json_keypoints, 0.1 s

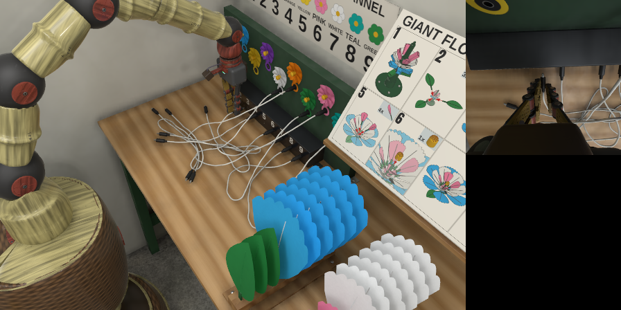R 679 138 45, 4 0 -100, 8 -100 1, 10. Camera 179 -831 919, 32 63 -71, 88 -48 -4
{"arm": {"points": [673.9, 138.7, 164.8, 677.7, 153.5, 44.8, 680.1, 123.3, 45.0]}}

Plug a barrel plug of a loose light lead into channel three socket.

{"arm": {"points": [674.0, 138.6, 156.1, 678.5, 148.3, 36.1, 680.1, 128.3, 36.2]}}
